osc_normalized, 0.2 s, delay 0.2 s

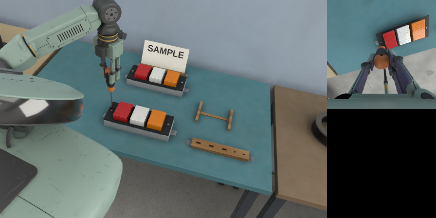R 631 128 225, 0 0 -100, -13 -99 0, 31. Base. Camera -64 -344 894, 67 25 -70, 43 -90 10

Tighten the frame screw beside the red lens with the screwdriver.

[-0.004, 0.002, -0.031, 0.000, 0.000, -0.053, 1.00, 0.000, 0.000, 0.000]
